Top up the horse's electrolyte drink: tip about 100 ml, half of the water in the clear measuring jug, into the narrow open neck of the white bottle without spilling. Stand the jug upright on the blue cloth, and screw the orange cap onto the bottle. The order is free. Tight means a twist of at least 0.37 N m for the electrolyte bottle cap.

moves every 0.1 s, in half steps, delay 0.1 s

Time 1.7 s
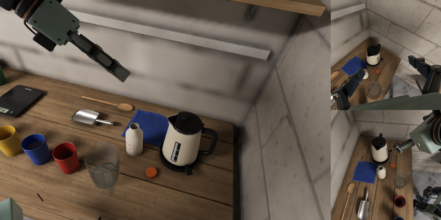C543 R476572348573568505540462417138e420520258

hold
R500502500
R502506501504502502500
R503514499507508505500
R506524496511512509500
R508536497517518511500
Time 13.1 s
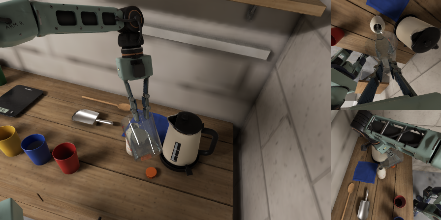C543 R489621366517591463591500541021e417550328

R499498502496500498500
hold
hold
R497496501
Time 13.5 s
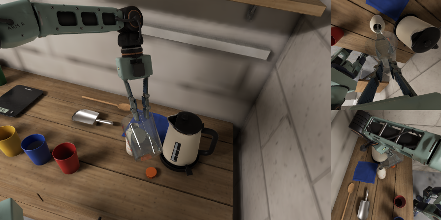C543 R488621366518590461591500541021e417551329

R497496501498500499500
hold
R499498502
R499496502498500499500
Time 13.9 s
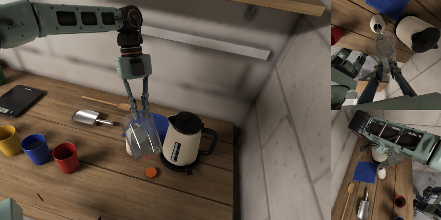C543 R488621366518590461591500541021e417551329

hold
R499498502498500499500
hold
R499498502496500498500
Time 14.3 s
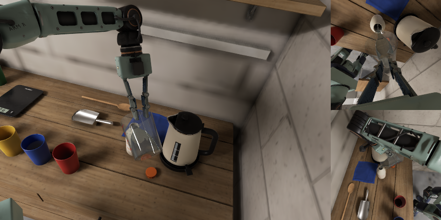C543 R488620367518590460591500541021e417551329

hold
hold
R500496500
R499496502498500499500
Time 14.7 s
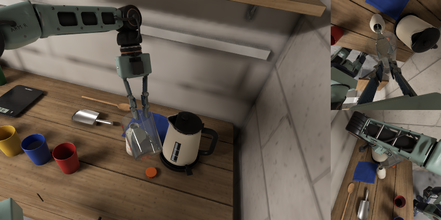C543 R488620367519589459591500541021e417552330

hold
R497498501
R498496499499500497500
R499496502
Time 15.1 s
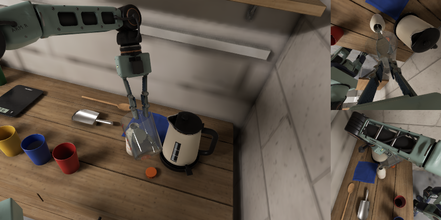C543 R488620367519589458591499541021e417553330

R499498502498500499500
R499498502
R499498502496500498500
hold
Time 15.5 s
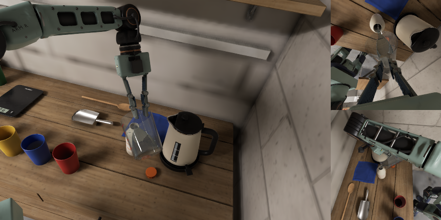C543 R488620368520588457591499541021e417553331

R499498502
hold
R498498499498500499500
R497498501
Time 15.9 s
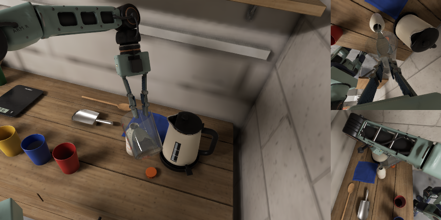C543 R488620368520588456591499541021e417554331

R499498502498500499500
R499498502498500499500
R499498502
R499498502498500499500
